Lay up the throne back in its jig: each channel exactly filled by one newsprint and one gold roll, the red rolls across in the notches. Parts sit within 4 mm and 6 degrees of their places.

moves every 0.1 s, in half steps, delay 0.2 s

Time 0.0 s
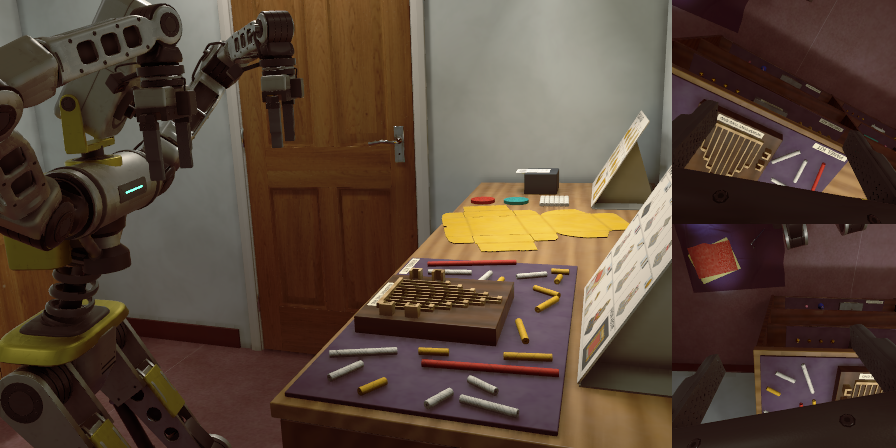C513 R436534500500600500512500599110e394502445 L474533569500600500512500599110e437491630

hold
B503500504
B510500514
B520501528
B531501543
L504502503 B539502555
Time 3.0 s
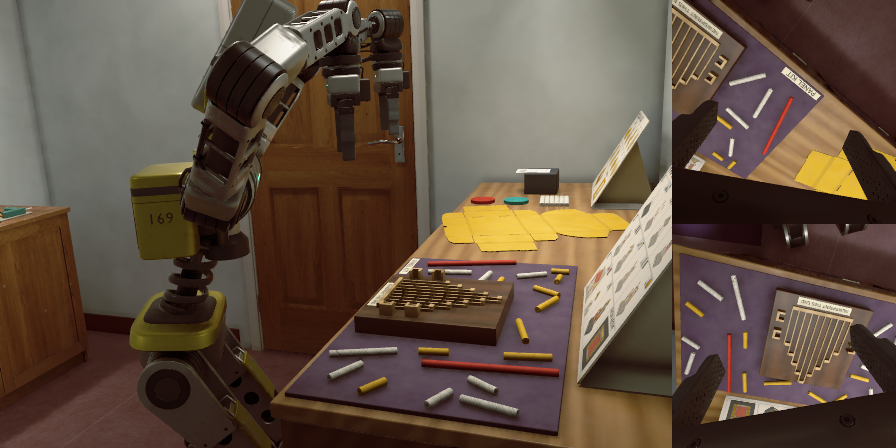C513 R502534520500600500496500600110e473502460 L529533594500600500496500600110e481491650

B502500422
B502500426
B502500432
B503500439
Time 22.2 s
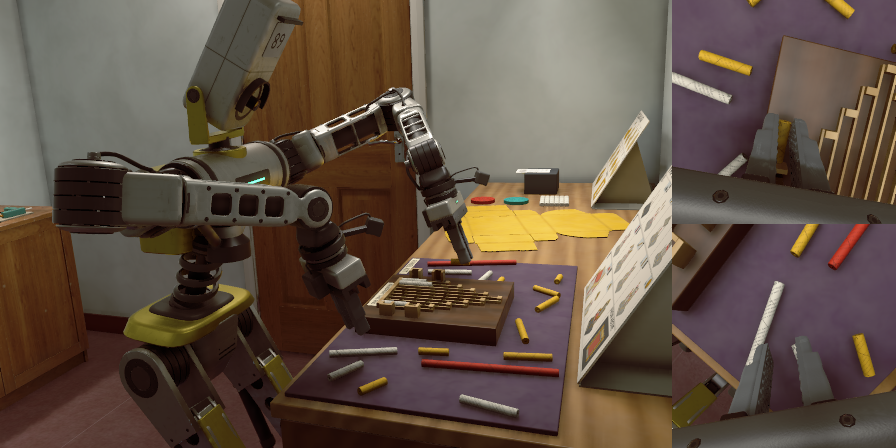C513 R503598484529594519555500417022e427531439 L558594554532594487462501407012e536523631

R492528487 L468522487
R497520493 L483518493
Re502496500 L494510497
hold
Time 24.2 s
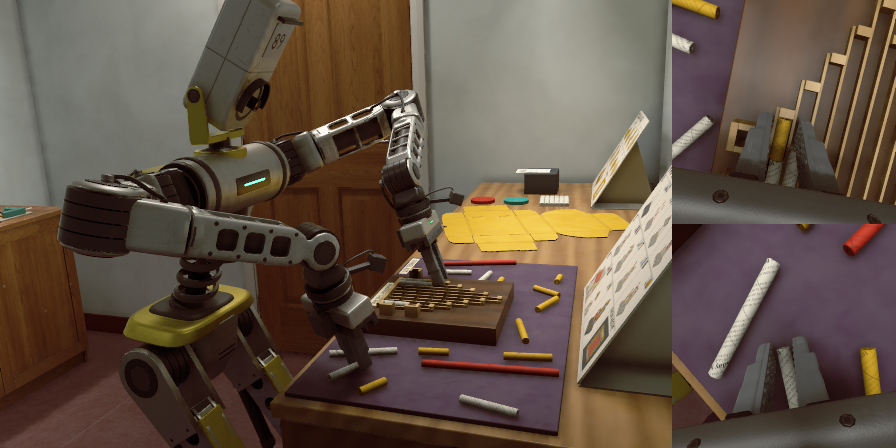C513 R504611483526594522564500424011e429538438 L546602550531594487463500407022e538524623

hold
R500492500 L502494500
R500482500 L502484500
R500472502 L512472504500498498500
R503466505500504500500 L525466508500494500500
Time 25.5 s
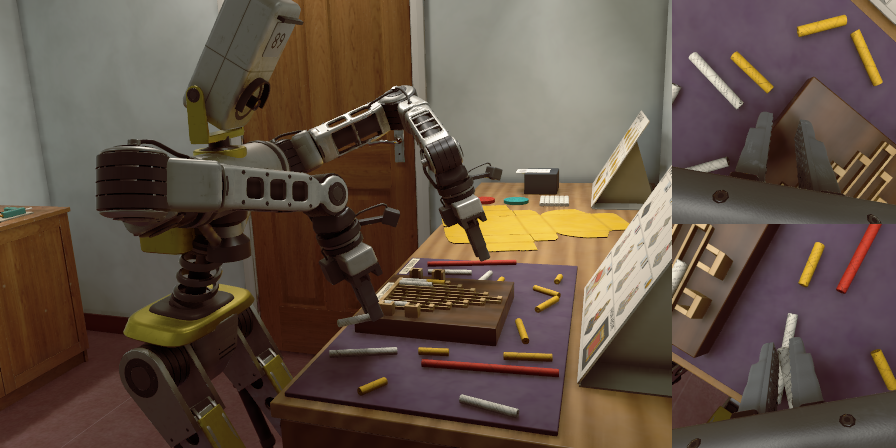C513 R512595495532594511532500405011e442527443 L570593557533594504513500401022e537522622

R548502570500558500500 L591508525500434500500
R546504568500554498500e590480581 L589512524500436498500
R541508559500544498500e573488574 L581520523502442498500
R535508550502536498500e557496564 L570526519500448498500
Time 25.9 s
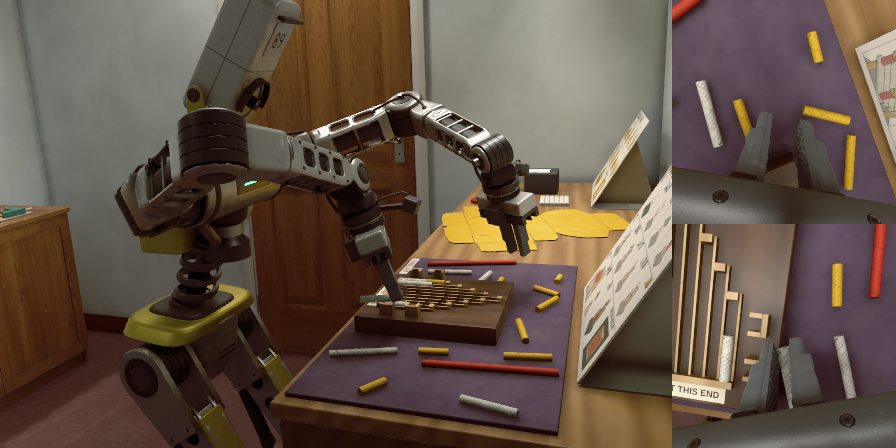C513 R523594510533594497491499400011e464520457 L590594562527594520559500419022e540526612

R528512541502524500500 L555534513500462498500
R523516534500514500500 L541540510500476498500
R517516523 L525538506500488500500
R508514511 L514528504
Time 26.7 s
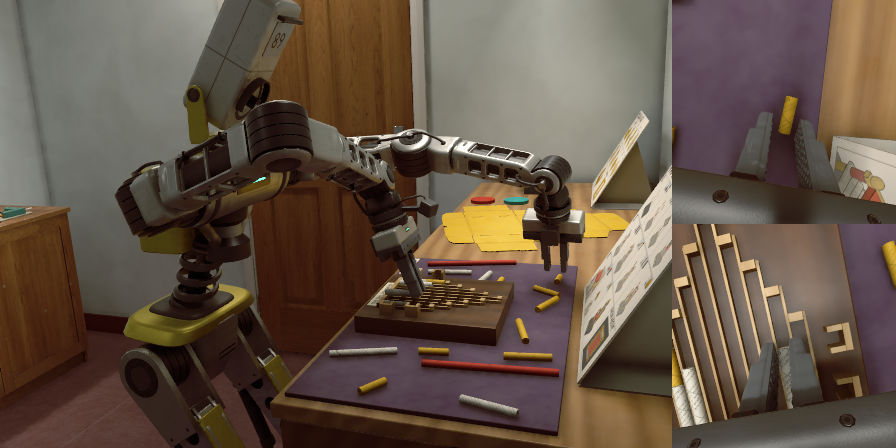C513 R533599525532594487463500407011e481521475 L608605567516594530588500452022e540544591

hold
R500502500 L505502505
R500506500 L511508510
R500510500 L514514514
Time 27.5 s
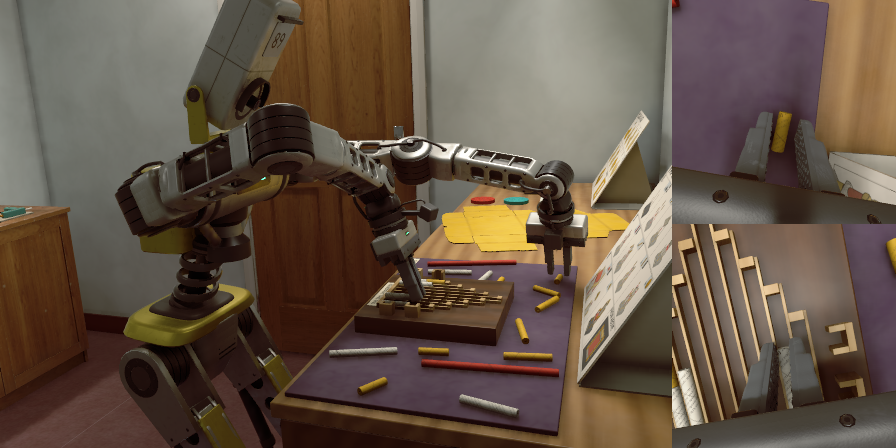C513 R532601525532594487463500407011e481522475 L611609570516594530588500452022e539548589

R498502500500502500510 L502506502500500498488
R500500500
hold
hold
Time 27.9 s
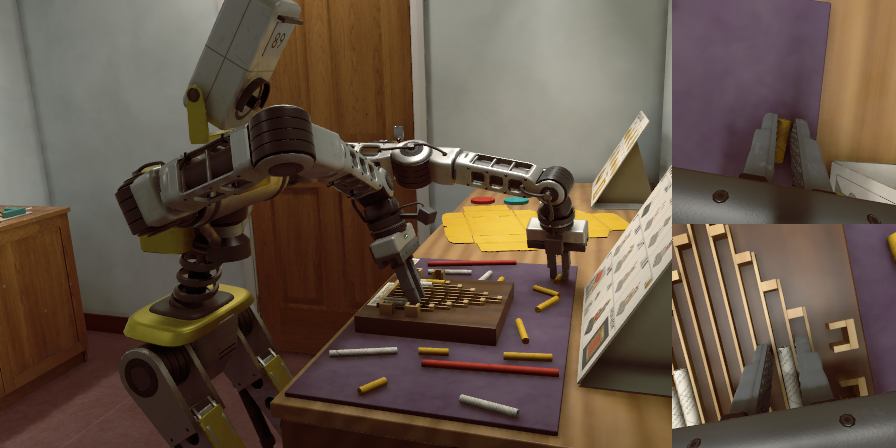C513 R532602525532594487462500407021e481522475 L611611571517594530587500452012e539550589

hold
R500494500 L500494500
R500486500 L500488500
R501478492 L494474497
R503474480 L487462492500502500500
R508476463 L473456482500510500500
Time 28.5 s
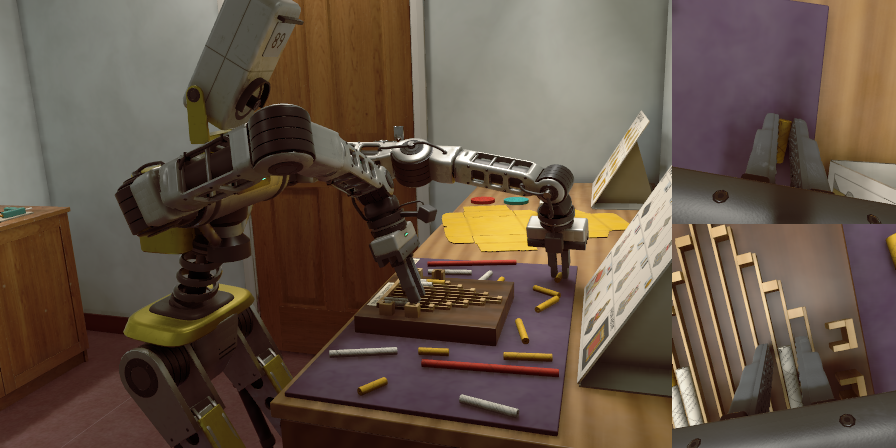C513 R532601525532594487462500407021e481521475 L611610571517594530587500452012e539549590

R510484449500502500500 L456462471500520502500
R513488433500504500500 L441466460500530502500
R515492417500508500500 L425472450500542500500
R517496404500510500500 L412478442500552500500
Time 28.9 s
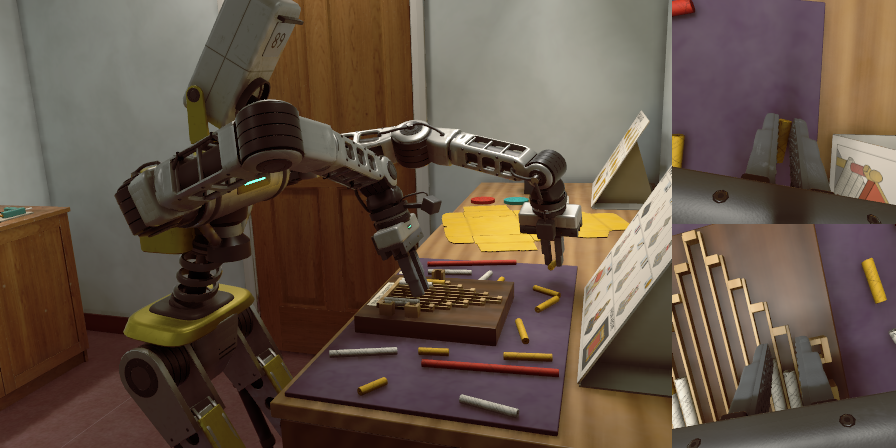C513 R533596518532594487462500408021e477520470 L606602568519594528584500445012e541538598

R519500394500510500500e460508457 L402486438500558502500
R519500392500510500500e462508462 L401492436502562502500e490462515
R521500392500510500500e467512466 L401498434502562500500
R521500392500510500500 L401500434500562502500
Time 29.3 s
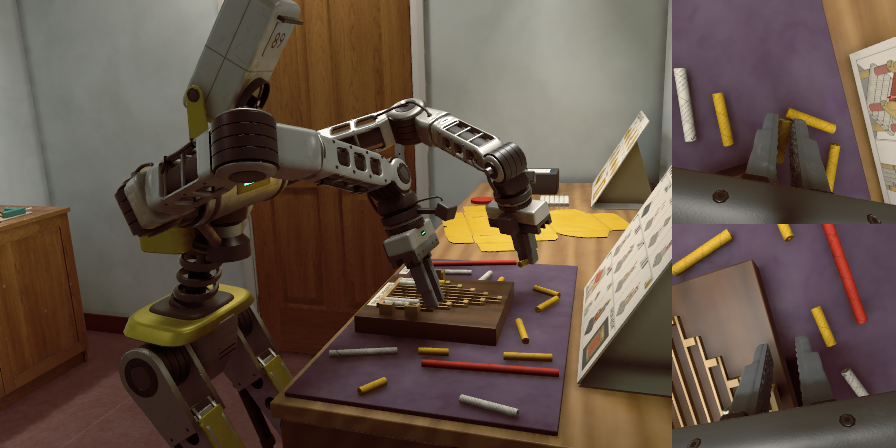C513 R537595498531594485456500410021e469522460 L589597556528594520559499419012e540528607

R519504390500512500500 L401502434500560502500
R519506392498512500500 L403502436500560502500
R521508392498510500500 L403502434500560500500
R520512396500510500500 L405502436500560502500
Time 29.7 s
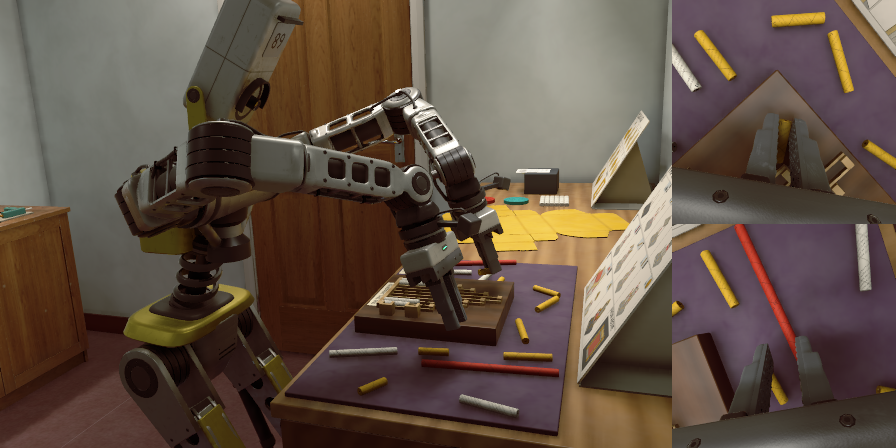C513 R542595475529594483449500414021e463525454 L568596542534594506518500402012e538523606

R517518405500508498500 L410504439500554502500
R515524419498506498500 L416506444500542502500e490494460
R511530441498504500500 L430508455500526500500
R508532461 L447508463500514500500
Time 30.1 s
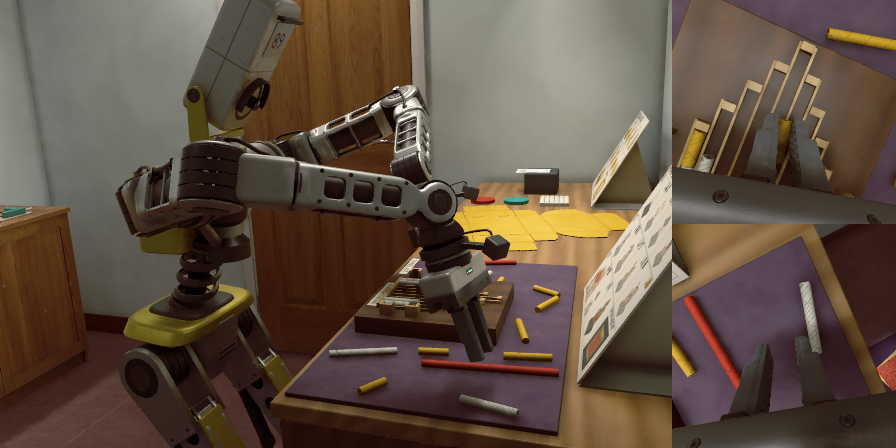C513 R546598453528594481443500418021e461531450 L548596528533594492475500403012e537522601

R505526481 L465510476
R503518492 L482510487
R500508498
hold
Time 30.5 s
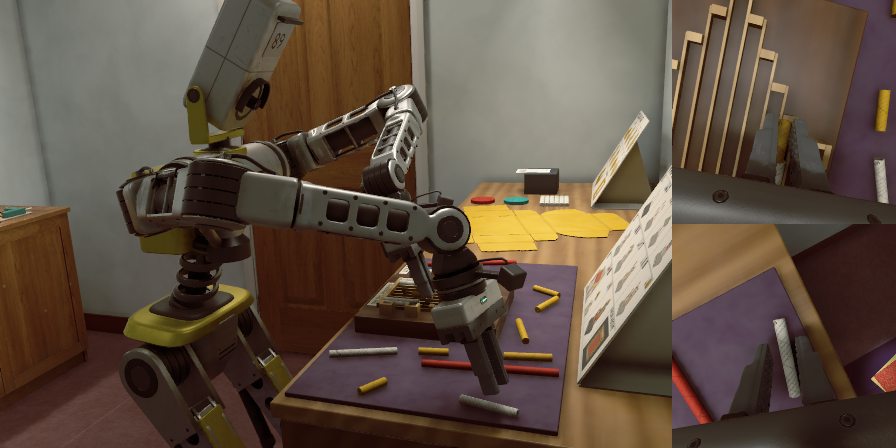C513 R548604444527594480442500419021e463535450 L536598520532594488463500407012e535521592

hold
L500500500498500498500
L500504500495500491500
R502500500 L500508502493502483500
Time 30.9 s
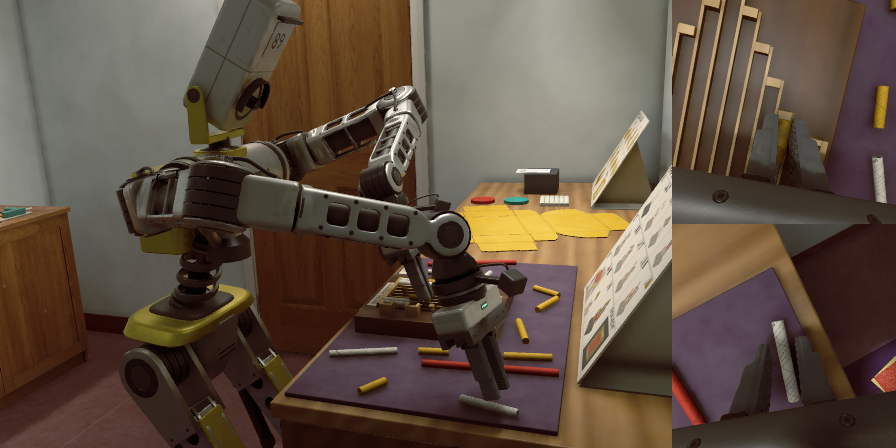C513 R548606444528594480442500419021e463536450 L535599519532594487463500407012e535521591

R509504495 L498506502494500485500
R515510492 L496502501
R520518489 L498504502501500506500
R520520489500502500500 L498508500504500513500
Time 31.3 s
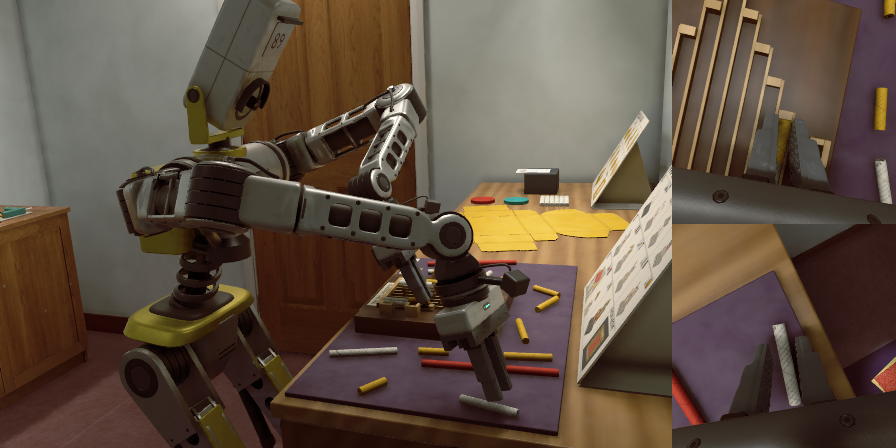C513 R549606443528594480442500419021e463536451 L535600520540590484463500407012e534520591

R516520490 L500510500506500513500
R509516493 L500508500504500511500
R505510497 L500504500503500507500
R502504498500500500488 L500502500502500502510
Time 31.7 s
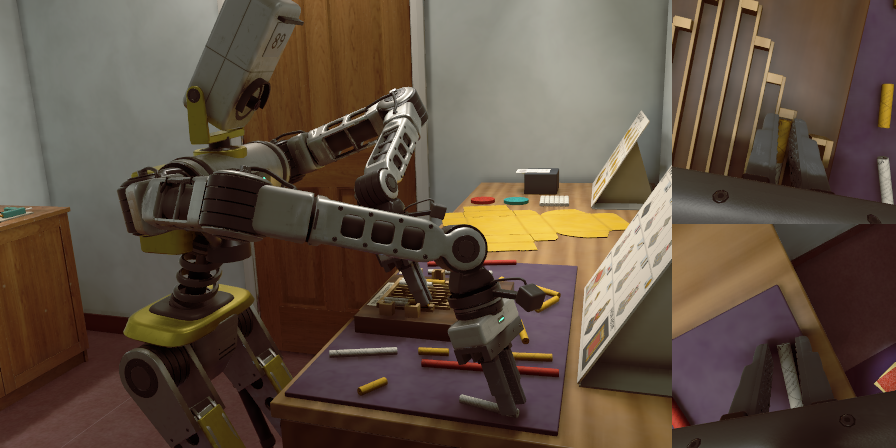C513 R553610441527594480441500419021e467540453 L535602520533593487463500407012e535522591

hold
hold
hold
R500498500
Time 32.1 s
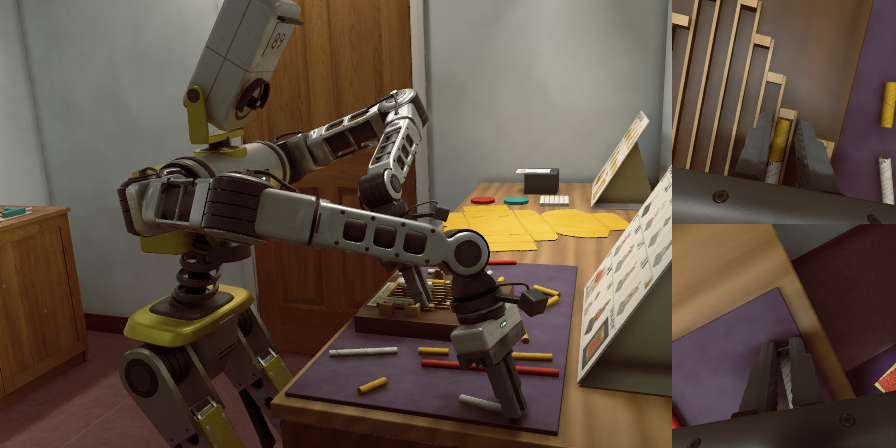C513 R553611441527594480441500419011e468541453 L535602520531594487463500407022e535523591

R500492500 L500492500
R500482502 L502484502
R499466508 L510482514
R497454520 L521484532500494500500
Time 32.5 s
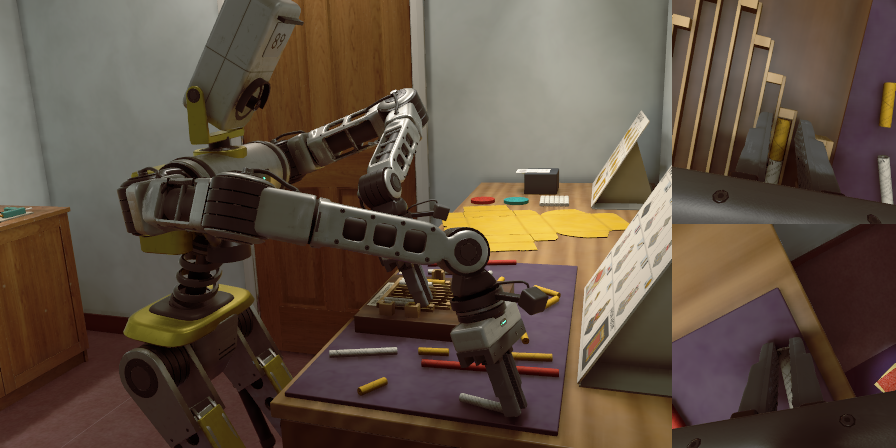C513 R553610441527594480441500419011e468540453 L535601520532594487463500407022e535523591

R493448547500496500500e488458500 L534488552500478500500
R488448579500492500500 L544490568500464500500e504486549
R482458604500490500500 L553494577500448500500e502486549
R479470618500490500500 L556496584500438500500
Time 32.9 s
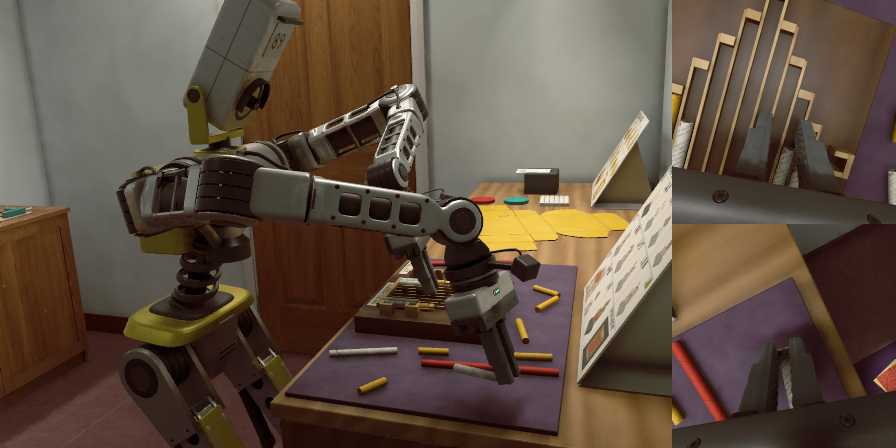C513 R552600448528594480443500418011e466535453 L540598528533594491472500404022e536521598

R480482626500490500500 L558498584500434500500
R480490628500488500500 L557500586500434500500
R478496628502488502500 L557500586502434500500
R478500628502488500500 L558502584502434500500
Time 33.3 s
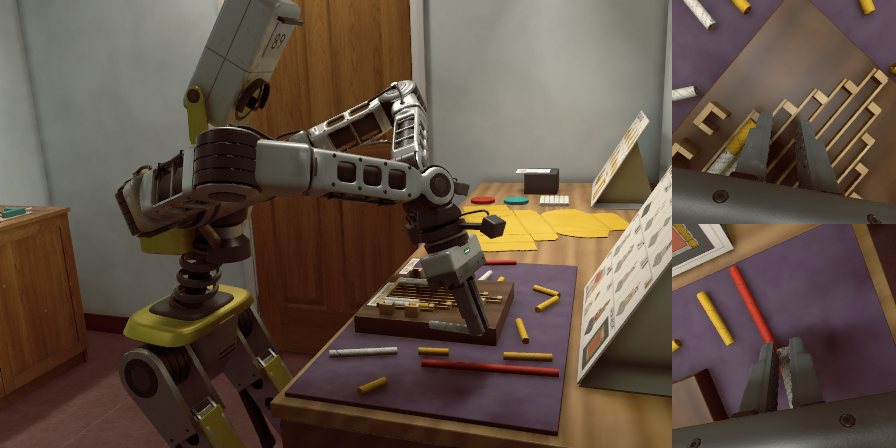C513 R547594473530594482449500414011e466527455 L552597545534594505517499401022e537519608

R480502628502488500500e536478544 L558504584500432500500e500504536
R480504626500488500500 L556508584500434500500
R479506622500490500500 L552512579500440498500
R480510614502490502500 L547518572502448500500e509536536
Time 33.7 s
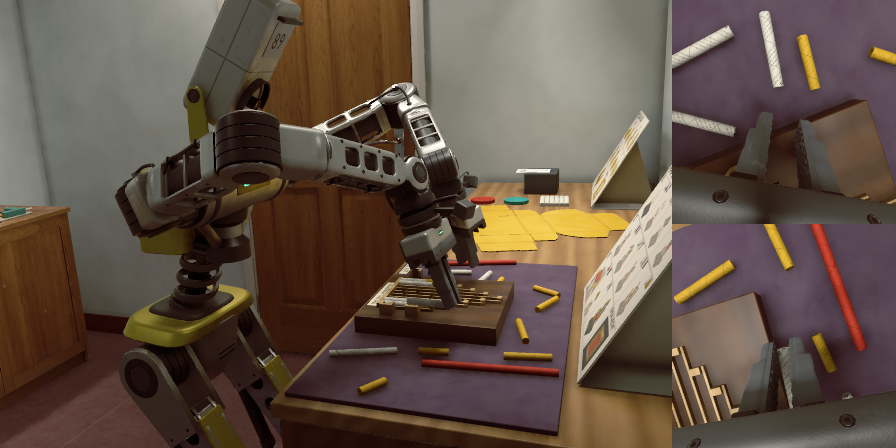C513 R543594500531594485457500410011e472522462 L564598564527594521562500421022e537520618

R485512595 L540524557502466500500
R488516573500496500500 L530528543500482500500
R491518545 L518526525500492498500
R496516524 L508518511
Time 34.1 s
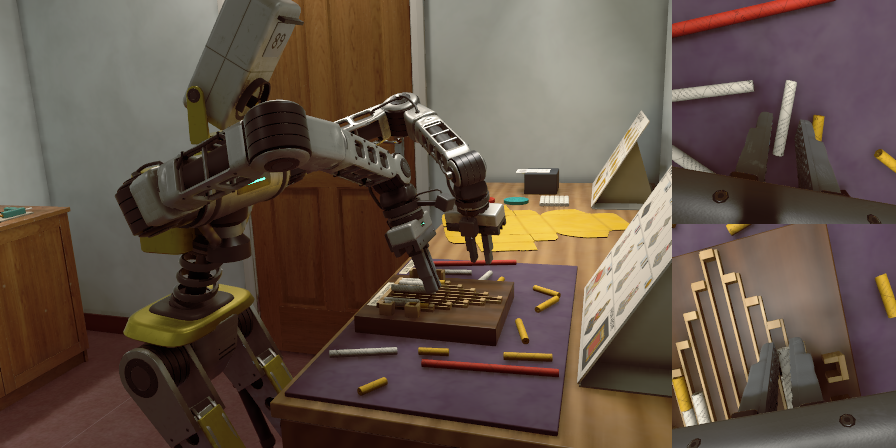C513 R538596522531594487462500408011e480520474 L573602578518594528584500445022e538526625

R499510508 L502510502
hold
hold
R500500500
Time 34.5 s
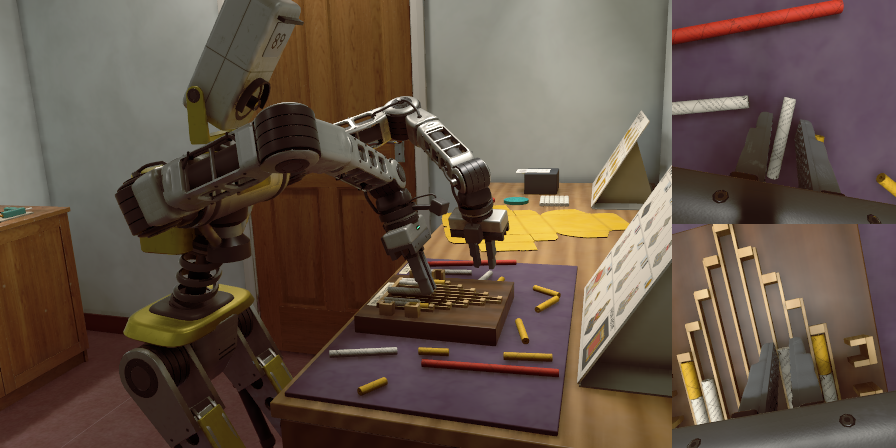C513 R537599527532594487463500407011e483521478 L575605580518594529585500447022e539528627

L500502500
R500502500 L507504505
R500506500 L512510512
R500512500 L515516519
R500514502 L515520519e502520512
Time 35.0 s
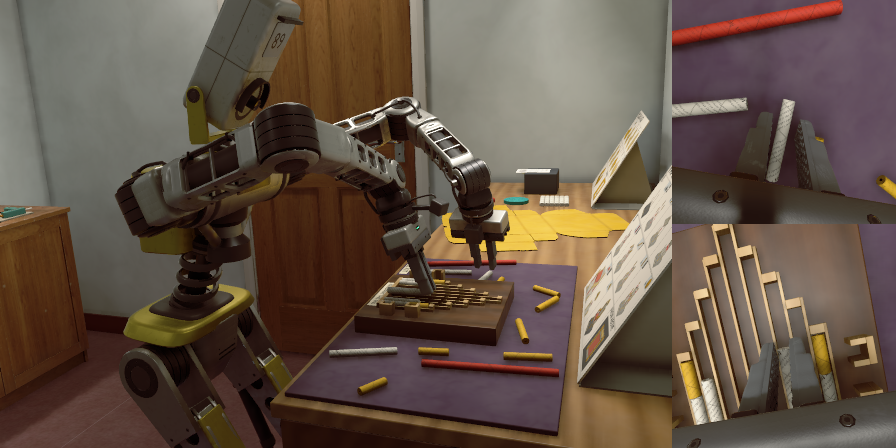C513 R537599527532594487463500407011e483522478 L575606581518594529585500447022e539528627

R498510502 L512520514e502522514
R496506501 L507518509e503522509
R496504499
R498502500500500500510 L500504502500500500488
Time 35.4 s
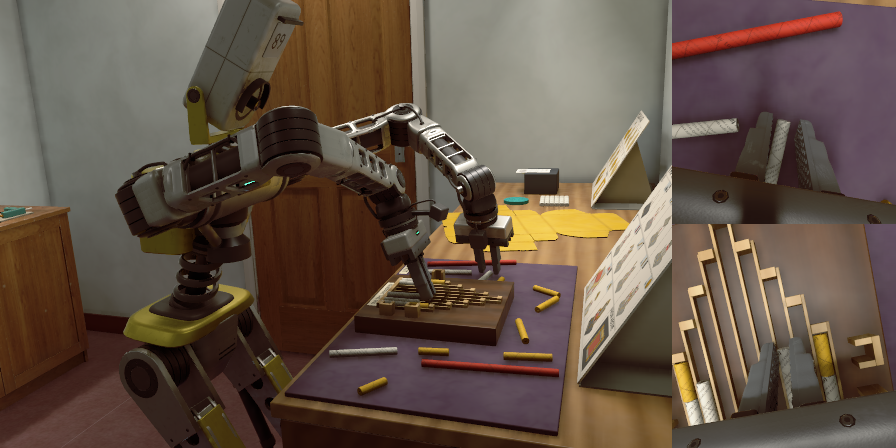C513 R537602528532594487463500407011e484523478 L578610584518594529585500447022e539532629

hold
L500500500
hold
L500498500
R500492500 L500492500
R500484498 L500482500
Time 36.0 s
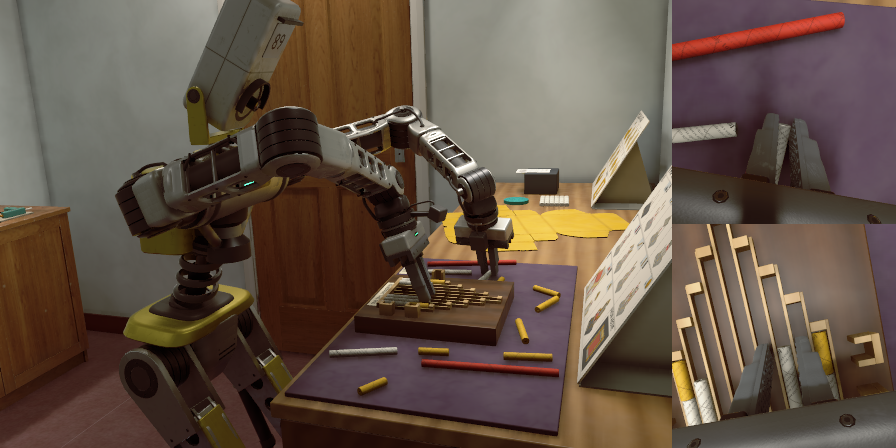C513 R537602528532594487463500407022e484523478 L578611585518594529585500447012e539534630

R499478494 L497466495500504500500
R498478486 L492452489500512500500
R497480469500498500500 L480446475500528500500
R495482455500496500500 L467448462500544500500
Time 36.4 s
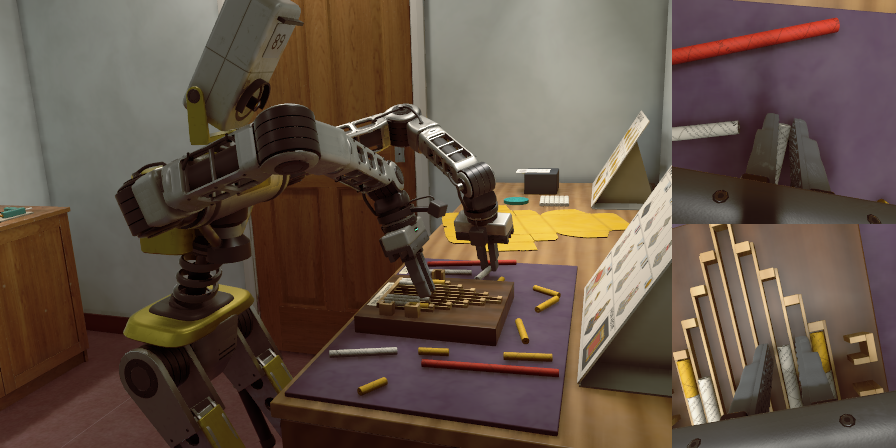C513 R537599527532594487463500407022e483522478 L578607585519594529584500446012e539532631

R494488438500494500500 L454458446500560500500
R491492426500492500500e456496444 L445470435502570500500
R491498418500490500500e452500444 L442484428502574500500
R491502416500490500500e448506443 L441492428500574500500
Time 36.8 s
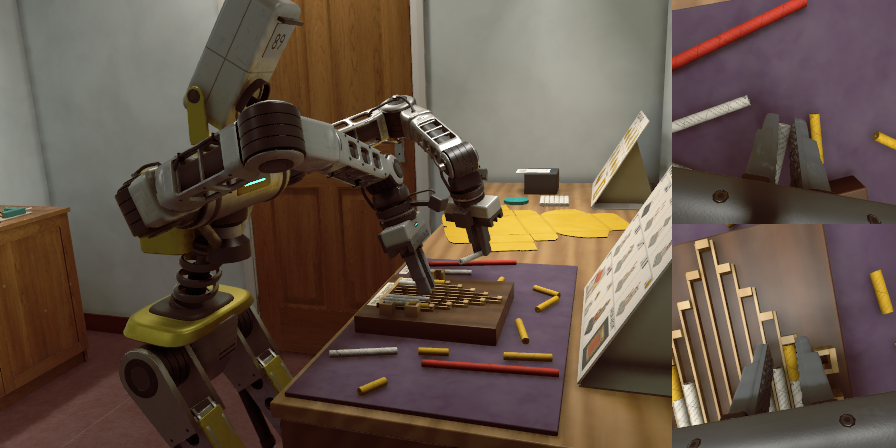C513 R536596518532594488465500406022e477520470 L572597577526594522564500423012e537527632

R492510420500490500500e453514450 L441498428500574502500
R493516428500492500500 L441500428500572502500
R493524442500494502500 L442504430500570502500
R495530457500494500500 L445508435498564500500e504498472
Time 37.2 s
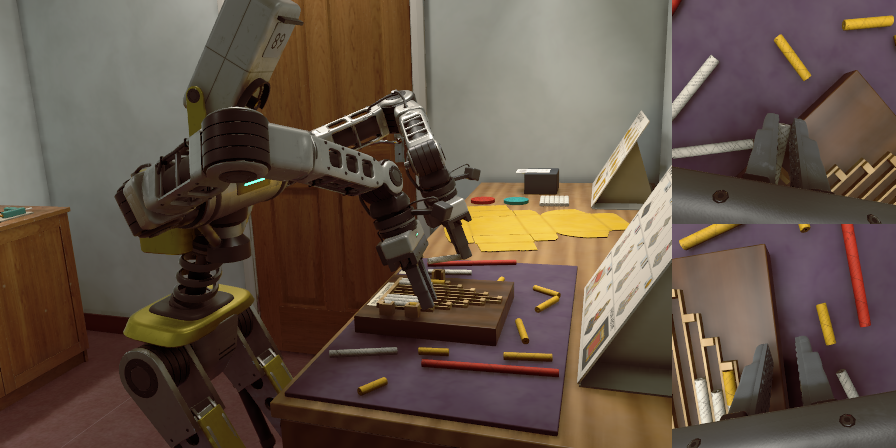C513 R534596501533594491472500404022e467521458 L559594562534594505515500401012e537524628

R496534473 L451512440498550500500
R499530484500498500500 L457518449500532500500
R499522494 L471520467500516502500
R500514498 L486518484
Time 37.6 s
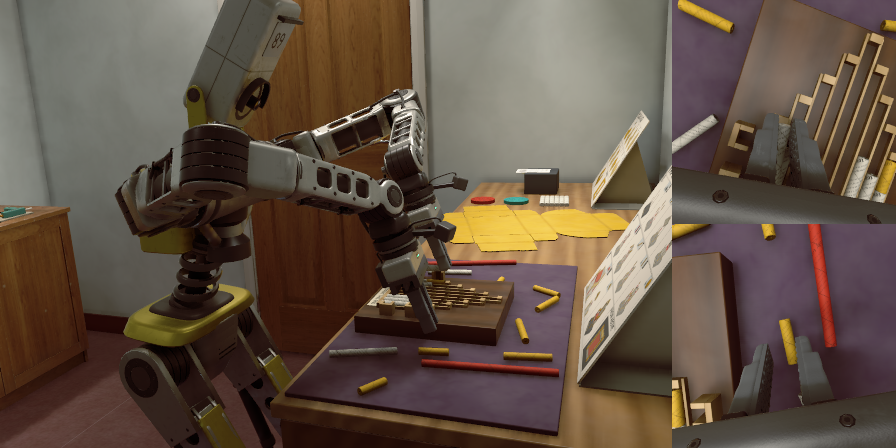C513 R533602491534594492476500403022e462526452 L548595547533594490469500405012e538524622

R500506500 L495510493
L498504498500500500500
hold
hold
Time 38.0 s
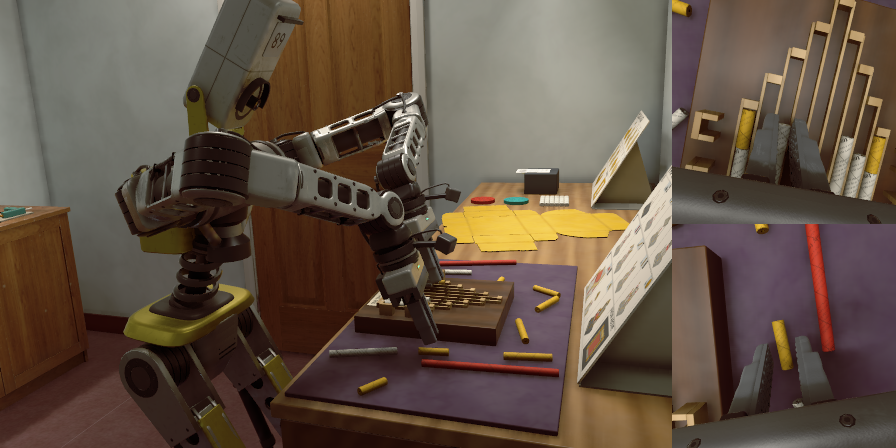C513 R533605490533594492477500403022e462527452 L544599542531594487463500407012e539526617

R508504501 L502504500
R516510501 L502506500
R520518499 L500512502
R521520497 L500514502
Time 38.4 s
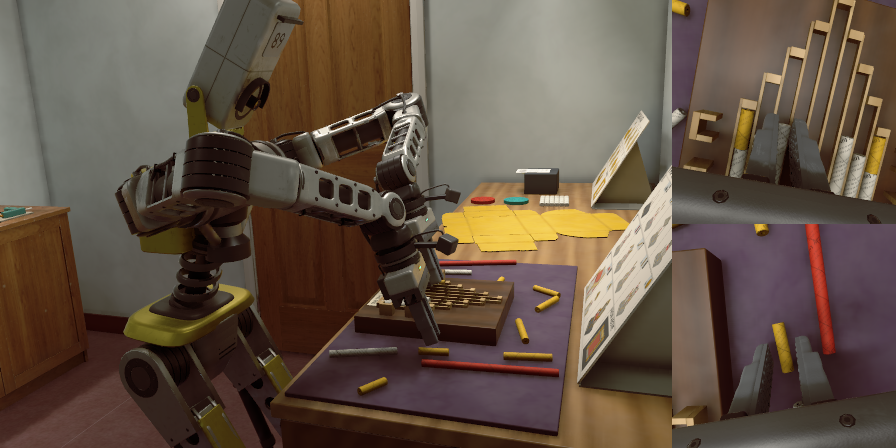C513 R534606490533594492477500403022e463528452 L544600542531594487462500407012e539526617

R515520496 L498512502
R511516498 L496506501
R504510499
R502504500500502500488 L498502500500500500510
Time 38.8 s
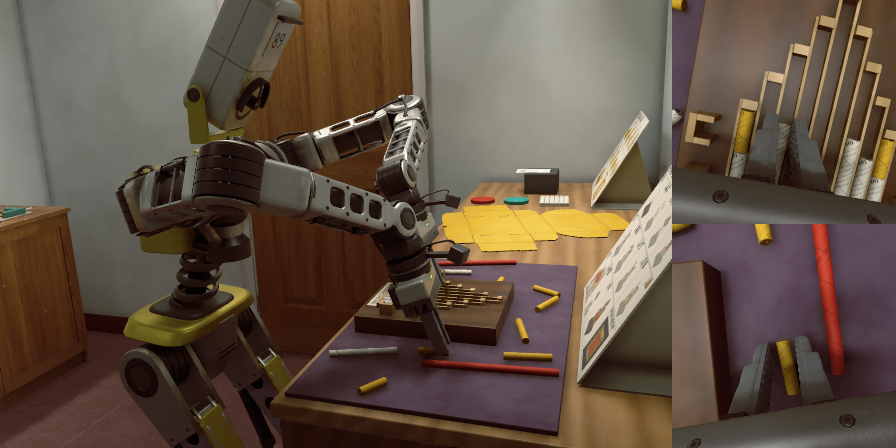C513 R538610489533594492477500403022e466530454 L543602543531594487463500407012e540527617

hold
R500500500
hold
R500498500 L500498500
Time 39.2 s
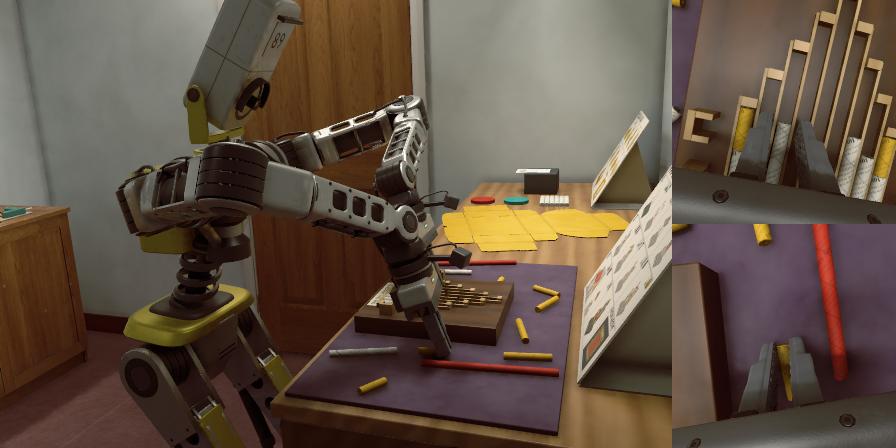C513 R538611489533594492476500403011e467531454 L543602543531594487462500407022e540527616

R500492500 L500492500
R500484500 L502482502
R500472502 L504474511
R501462504 L511472522
R502452512500502500500e498470510 L521476546500496500500e490488553
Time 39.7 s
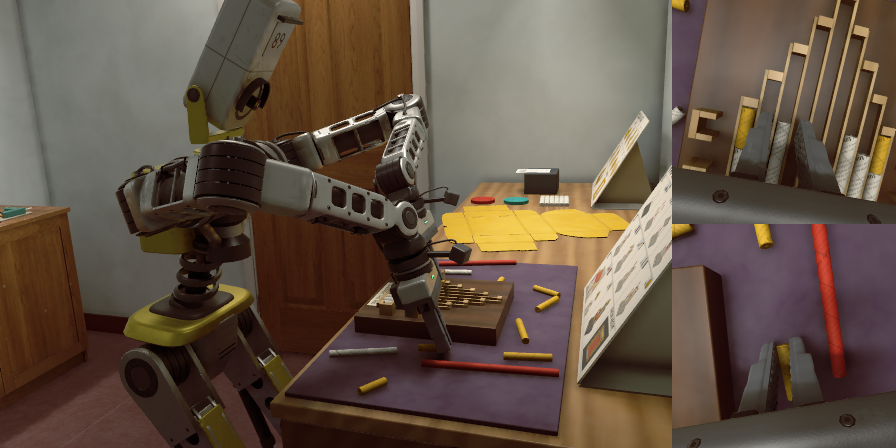C513 R538609489533594492476500403011e466531454 L543600543531594487462500407022e540526617

R504446525500506500500 L530484569500494500500e484494574
R507450544498508500500 L538490591500492500500e479506596
R509462558500508500500 L545496602500492500500e471516605
R513478573500510500500 L548504609500490500500
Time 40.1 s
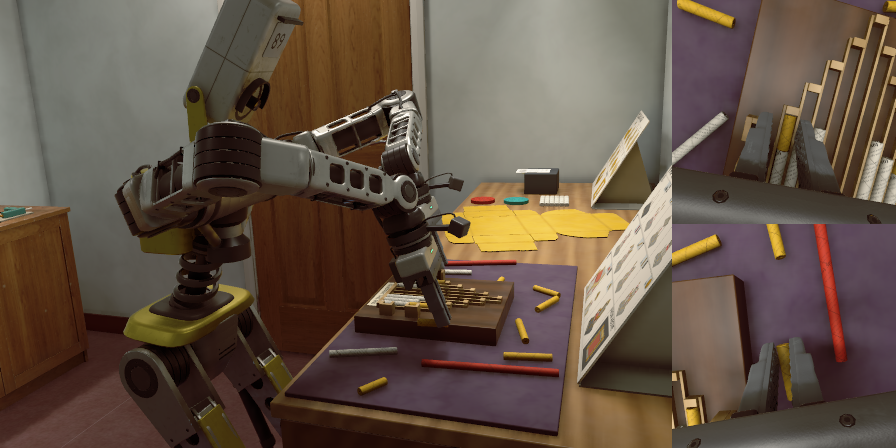C513 R539598493533594491473500404011e466525456 L548595554532594488465500406022e537524628

R513490583500512500500 L546508606500490500500
R513502583500510500500 L541516600500490500500
R511508573500508500500 L537524587502492500500
R509516556500506500500 L526534565
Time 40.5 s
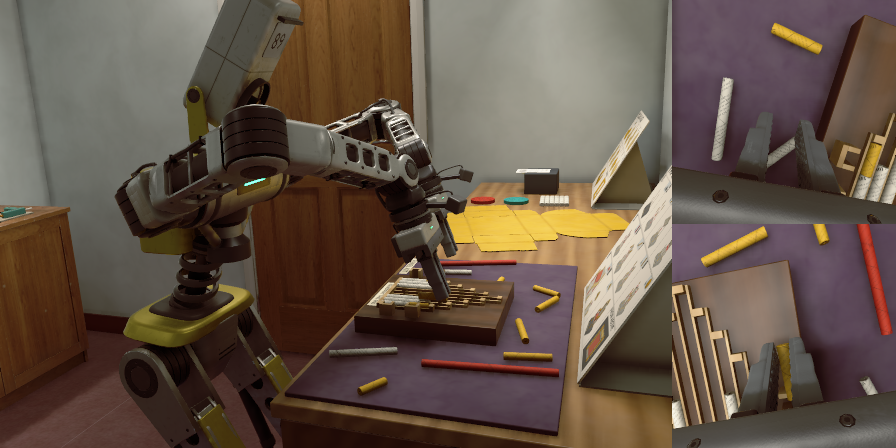C513 R541594509532594488466500406011e474521465 L557596577533594490472499404022e530530650

R508520540 L518540541502496498500
R504520523 L511534522
R501514508 L505522507
R500508502 L500510502500500500500
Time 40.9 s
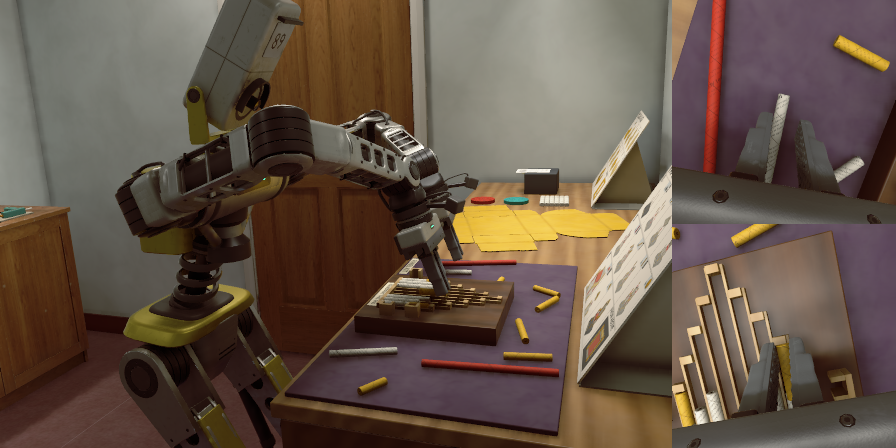C513 R543598520532594487463500407011e481522474 L562603589533594492475500403022e523537661

hold
L500500500
hold
R500500500500500498500
R500504500496500489500
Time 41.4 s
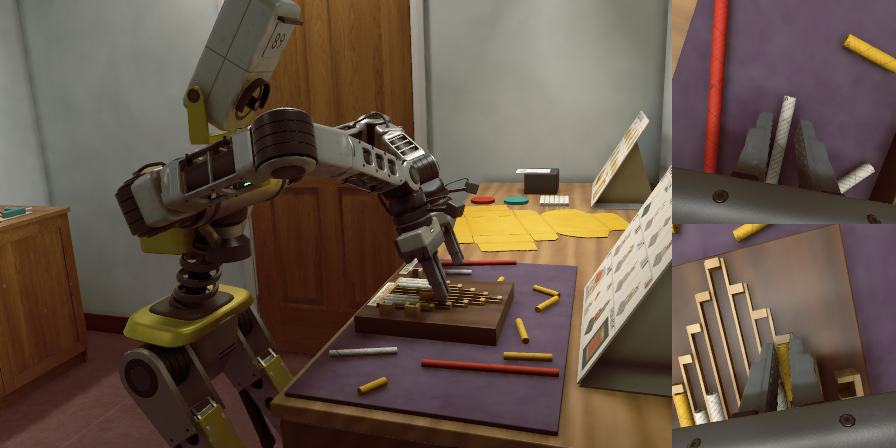C513 R543599521532594487463500407011e482523475 L563605590533594492475500403022e523538662

R500506500493500483500 L502502498
R496506501494500487500 L509504495e505494495
R496504501 L517510493e510494487
R498506502503500505500 L522516491e512494486
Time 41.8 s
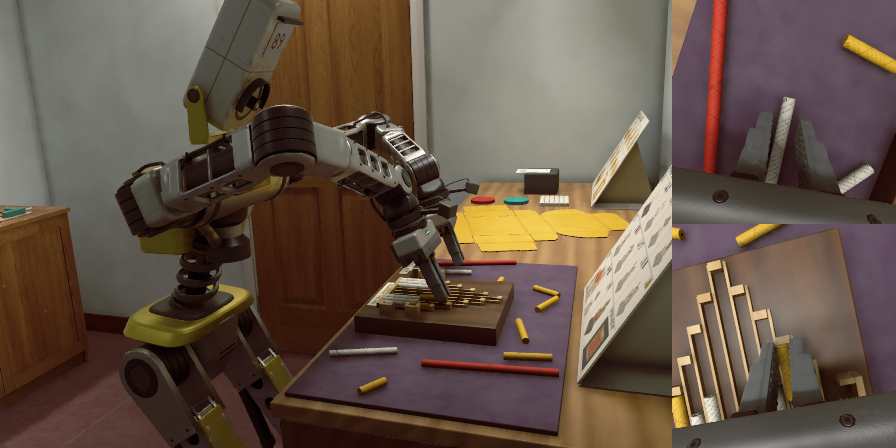C513 R543600521539591484463500407011e482522476 L563606590533594492475500403022e523538661

R498508502506500511500 L521520493
R500508500506500513500 L517520495
R500508500504500511500 L511516498
R500506500501500506500 L504510499e502514500
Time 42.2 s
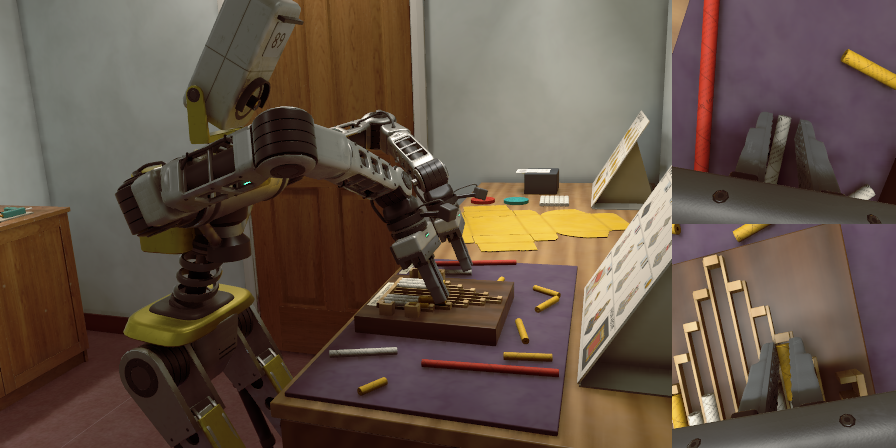C513 R542601521536592486463501407011e482523475 L567609588533594492475500403022e526537658

R500502500500500502510e501496506 L500504500500500500488e499516504
hold
hold
hold
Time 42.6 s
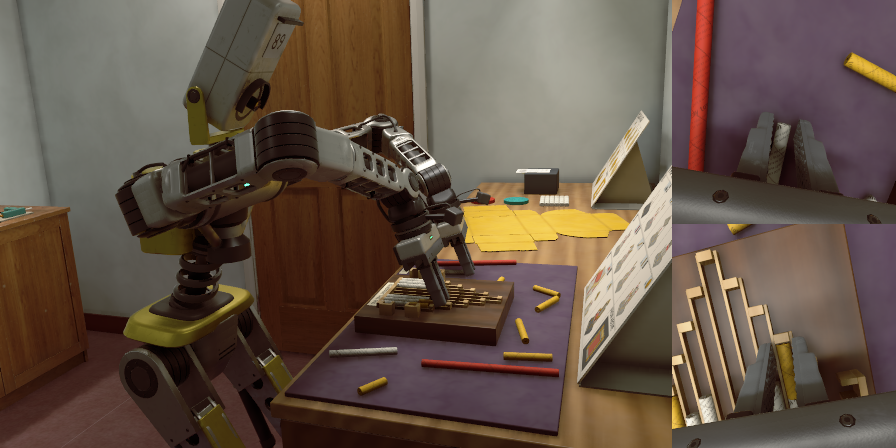C513 R542602521532594487463500407022e483524476 L568611588533594492475500403011e527539658

hold
R500492500 L500492500
R498484498 L500482498
R492478487 L499470496
R482476473500496500500 L497460491
